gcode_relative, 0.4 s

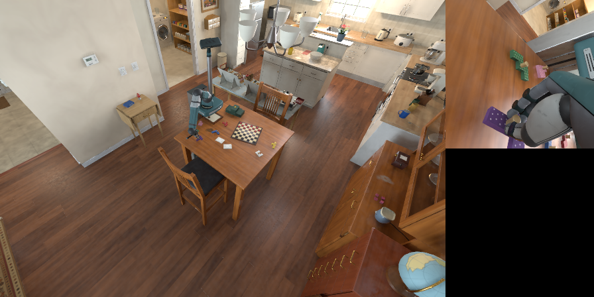R 259 -340 68, 24 27 -93, -83 55 -6, 4, tips 16 37 124, 24 57 126, 7 54 126. Base. Camera 1408 -1220 1535, -44 49 -76, 73 68 1

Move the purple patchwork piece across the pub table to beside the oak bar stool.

G91 G1 X-44.3 Y-21.2 Z-28.0 A-4.1 B11.4 C-19.8 S0.0
